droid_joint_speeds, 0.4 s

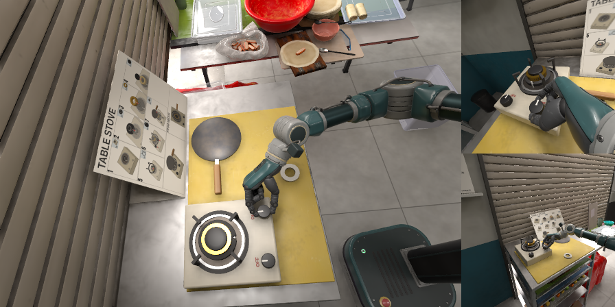R joints 25 53 -20 88 93 -49 18, 598 -238 959, 4 76 -65, 100 -4 1, 17, tips 15 23 124, 15 66 125, 7 45 63, -10 43 56, -22 42 51. Torso joints 727. Base. Camera 638 -76 1622, 1 -47 -88, -97 19 -12

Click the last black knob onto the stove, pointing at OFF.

[0.06, -0.04, -0.01, -0.10, 0.06, -0.09, -0.08, 0.98, 0.000, 0.000, 0.000, 0.000, 0.000, 0.000, 0.000, 0.000, 0.000, 0.000, 0.000, 0.000, 0.000, 0.000, 0.000, 0.000, 0.000, 0.000, 0.000]
